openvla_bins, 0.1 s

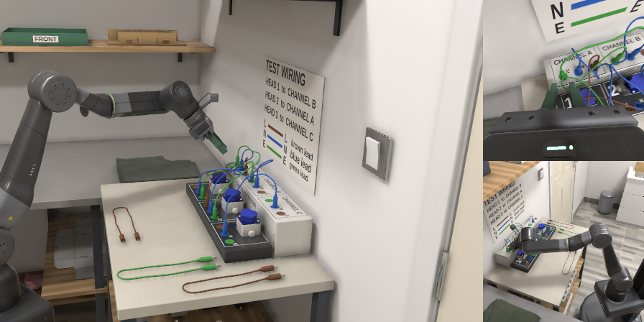R -60 -41 1646, 63 71 32, 10 34 -94, 24. Base. Camera 636, 4 -95 -31

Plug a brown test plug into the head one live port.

117 118 122 145 146 137 62 128 128 128
